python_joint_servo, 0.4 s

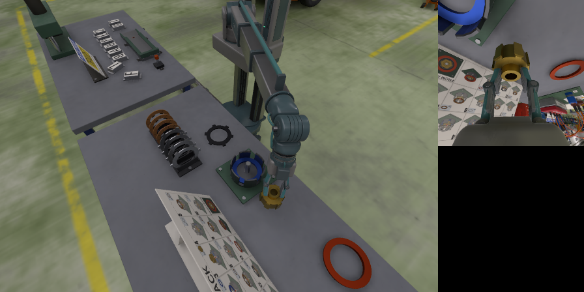R joints -59 96 237 237 -5 -76 13, 578 856 127, 24 25 -94, -73 69 0, 37. Torso joints 599. Base. Camera 862 976 735, -33 -49 -81, -82 58 -2
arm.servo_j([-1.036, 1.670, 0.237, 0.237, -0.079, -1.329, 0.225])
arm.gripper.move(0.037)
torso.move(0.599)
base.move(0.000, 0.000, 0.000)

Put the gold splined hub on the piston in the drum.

arm.servo_j([-0.975, 1.738, 0.190, 0.190, -0.028, -1.391, 0.076])
arm.gripper.move(0.028)
